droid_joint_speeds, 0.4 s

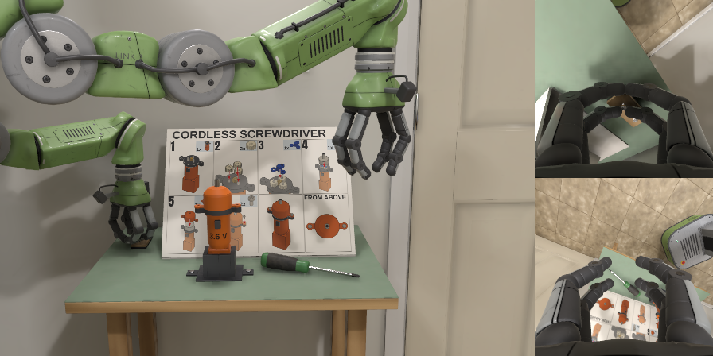R joints 30 19 55 41 117 152 -65, 531 -459 251, 0 0 -100, -88 48 0, 33, tips 18 -24 147, 18 24 147, -18 24 147, -18 -24 147. L joints -9 14 13 67 143 114 56, 531 122 14, 0 -1 -100, 10 100 -1, 0, tips 19 8 130, 18 -5 130, -18 -10 131, -18 10 131. Torso joints 756. Base. Camera -253 -808 418, 80 56 -21, 57 -82 -1

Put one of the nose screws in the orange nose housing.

[0.00, 0.00, 0.00, 0.00, 0.00, 0.00, 0.00, 0.74, 0.000, 0.000, 0.000, 0.000, 0.000, 0.000, 0.000, 0.000, 0.000, 0.000, 0.000, 0.000, -0.01, -0.04, 0.07, 0.06, -0.07, 0.13, -0.07, 1.00, 0.000, 0.000, 0.000, 0.000, 0.000, 0.000, 0.000, 0.000, 0.000, 0.000, 0.000, 0.000, 0.000, 0.000, 0.000, 0.000]
